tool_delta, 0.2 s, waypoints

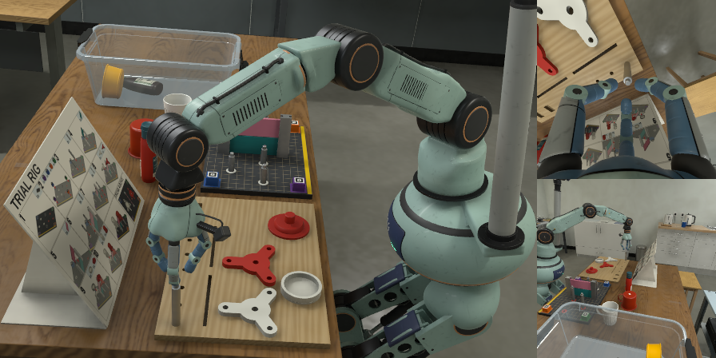R -103 720 857, 0 100 -1, -86 0 -50, 29, tips 0 -23 147, 19 11 147, -20 11 147. Base. Camera 862, 4 52 85, 100 -8 0

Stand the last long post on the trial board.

R501501504499500500501i501500500m500500500 B500500500
